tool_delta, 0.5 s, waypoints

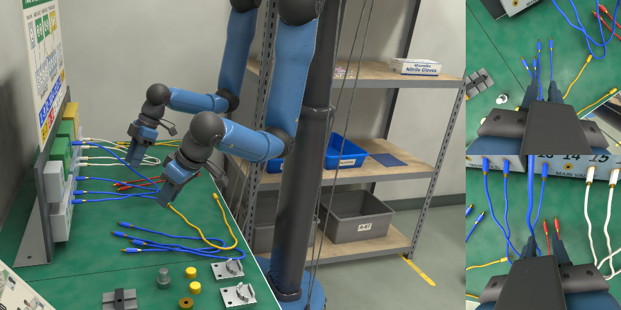R -281 513 1102, -33 92 -22, -56 0 83, 34. L -126 468 809, -41 89 20, 44 0 90, 24. Base. Camera 613, 3 39 92, 100 -7 0

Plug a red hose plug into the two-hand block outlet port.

R491504543501502499490 L500500500 B500500500
